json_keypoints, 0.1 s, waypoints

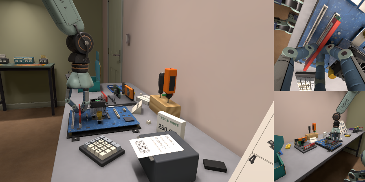R 295 121 64, -3 -1 -100, 100 0 -3, 1, tips 0 -11 146, 5 5 145, -5 5 146. Base. Camera 293 -525 303, 33 91 -25, 94 -33 4
{"arm": {"points": [299.1, 121.6, 184.0, 284.4, 120.8, 64.4, 305.6, 120.7, 63.7], "thumb": [0.0, -11.5, 146.1], "index": [5.2, 5.2, 145.3], "middle": [-4.5, 5.2, 145.8]}, "base": [0.0, 0.0, 0.000]}

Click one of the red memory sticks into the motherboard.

{"arm": {"points": [299.1, 121.6, 172.5, 266.1, 120.8, 53.6, 324.1, 120.6, 51.6], "thumb": [0.0, 18.4, 124.9], "index": [-26.4, -15.4, 113.4], "middle": [27.8, -16.0, 112.3]}, "base": [0.0, 0.1, 0.000]}
